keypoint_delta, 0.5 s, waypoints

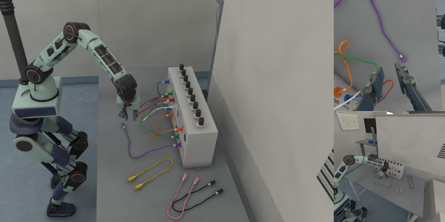R -124 987 1131, 1 93 37, -100 1 -2, 29. Base. Camera 1972, 3 64 77, 100 -5 0

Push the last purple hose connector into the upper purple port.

R472560567468504500476504464 B500500500
